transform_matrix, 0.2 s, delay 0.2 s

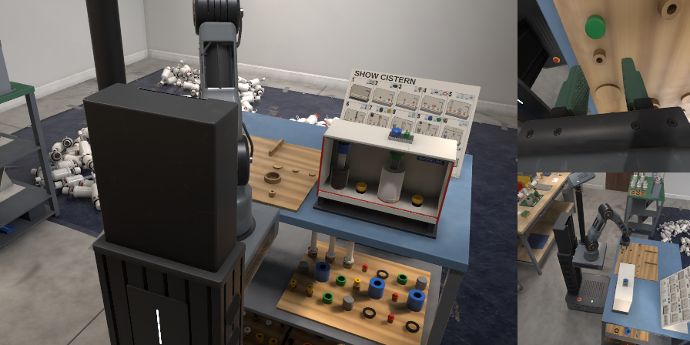R 355 163 82, -1 -1 -100, 100 -3 -1, 41. Base. Camera -730 -365 701, 83 29 -48, 35 -94 3
matrix: 0.033 0.999 -0.010 0.355 0.999 -0.033 -0.005 0.163 -0.005 -0.009 -1.000 0.082; gripper: 0.041
base: 0.000 0.000 0.000

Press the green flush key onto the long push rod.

matrix: 0.033 0.999 -0.009 0.349 0.999 -0.033 0.002 0.187 0.002 -0.009 -1.000 0.049
